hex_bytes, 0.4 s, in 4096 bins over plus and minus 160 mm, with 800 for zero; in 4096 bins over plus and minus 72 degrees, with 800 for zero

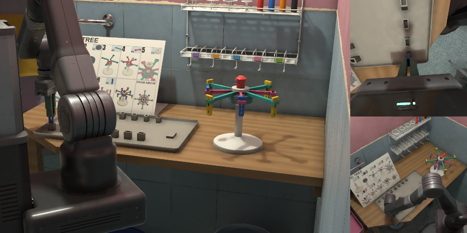R -413 542 1679, 0 100 0, -27 0 -96, 7. Base. Camera 609, 0 31 95, 100 -1 0

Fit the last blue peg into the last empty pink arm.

8257F85F480080080FFFF800800800
